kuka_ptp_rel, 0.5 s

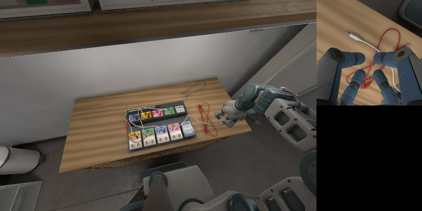R joints -9 -60 19 102 4 56 -97, 387 393 115, 6 5 -100, -95 31 -4, 28, tips 0 -23 157, 24 0 157, 0 24 157, -23 0 157. Torso joints 521. Base. Head 78 60. Camera -46 229 696, 10 49 -87, 98 -21 0

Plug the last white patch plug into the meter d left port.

PTP_REL {A1 0.32, A2 7.33, A3 12.63, A4 -8.63, A5 -3.06, A6 -0.31, A7 -20.27}
GRIP(28.2)
